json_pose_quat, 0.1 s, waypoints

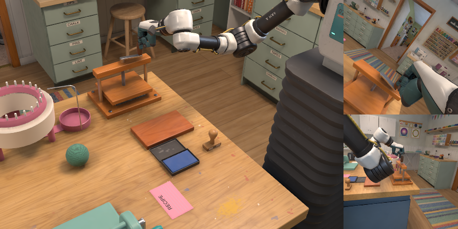R 434 -547 232, 15 -31 -94, 14 -93 33, 0, tips 21 44 81, 18 46 124, 6 43 74, -10 40 67, -22 39 60. Camera 1086 591 946, -45 -64 -62, -83 56 2
{"arm": {"position": [0.434, -0.547, 0.232], "rotation": [0.164, 0.981, 0.084, 0.065], "gripper": 0.000, "thumb": [0.021, 0.044, 0.081], "index": [0.018, 0.046, 0.124], "middle": [0.006, 0.043, 0.074], "ring": [-0.010, 0.040, 0.067], "little": [-0.022, 0.039, 0.060]}}

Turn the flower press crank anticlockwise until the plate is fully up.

{"arm": {"position": [0.444, -0.623, 0.232], "rotation": [0.161, 0.982, 0.081, 0.062], "index": [0.017, 0.047, 0.125]}}
